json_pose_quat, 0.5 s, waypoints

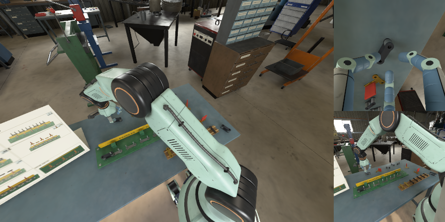R 568 276 61, 23 -6 -97, 93 -28 24, 37, tips 0 -27 147, 23 14 147, -23 13 146. Base. Head -28 52. Camera 40 175 643, 54 -29 -79, -47 -88 0
{"arm": {"position": [0.568, 0.276, 0.061], "rotation": [0.094, 0.797, 0.592, 0.075], "gripper": 0.037, "thumb": [0.000, -0.027, 0.147], "index": [0.023, 0.014, 0.147], "middle": [-0.023, 0.013, 0.146]}, "base": [0.000, 0.000, 0.000], "head": [-0.489, 0.907]}

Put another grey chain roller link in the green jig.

{"arm": {"position": [0.574, 0.275, 0.061], "rotation": [0.001, 0.808, 0.589, 0.005], "gripper": 0.038, "index": [0.024, 0.013, 0.147], "middle": [-0.023, 0.014, 0.146]}}
